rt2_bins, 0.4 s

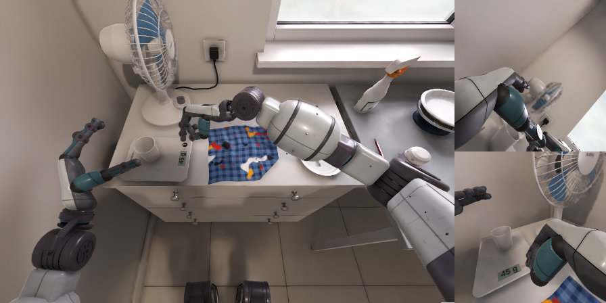R 589 142 49, -38 49 -78, 67 73 13, 0, tips 31 54 102, 25 65 153, 8 55 93. L 475 285 184, 74 -67 7, -62 -71 -32, 119, tips 21 13 152, 30 -130 154, 6 -130 154. Camera 218 0 575, 52 0 -86, 0 -100 0

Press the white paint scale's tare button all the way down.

0 127 129 123 128 128 128 255 127 129 128 129 127 128 128 128 128 128 128 128 128 128 128 0 128 128 128 128 128 128 128 128 128
